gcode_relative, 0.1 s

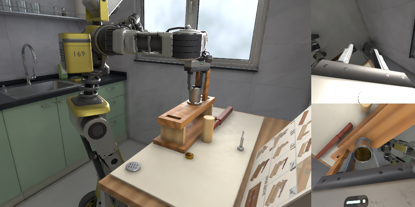R 378 -314 212, 0 0 -100, -100 -1 0, 57. L 437 278 343, 42 6 -90, 88 -25 40, 58. Camera -236 -976 421, 49 81 -31, 86 -52 1

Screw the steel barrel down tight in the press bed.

T1 G91 G1 X-0.1 Y-0.1 Z0.0 A0.3 B-0.3 C-0.9 S48.9
